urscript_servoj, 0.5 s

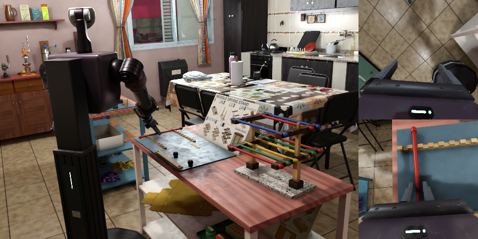R joints 41 -5 -51 42 11 -71 76, 651 -66 28, 40 -34 -85, -65 -76 0, 24. L joints -2 -3 39 104 -5 -92 -35, 386 463 65, 13 8 -99, 0 -100 -8, 110. Torso joints 742. Base. Camera -1305 -993 725, 89 35 -27, 35 -93 -5
servoj([0.7177, -0.0826, -0.8867, 0.7354, 0.1898, -1.2347, 1.3193]) # right
rq_move(200) # right
servoj([-0.0298, -0.0478, 0.6815, 1.8217, -0.0817, -1.6140, -0.6031]) # left
rq_move(0) # left
set_torso([0.742])
set_base([0.000, 0.000, 0.0000])

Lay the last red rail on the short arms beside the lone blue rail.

servoj([0.7157, -0.0756, -0.8872, 0.7588, 0.1926, -1.2515, 1.3147]) # right
rq_move(255) # right
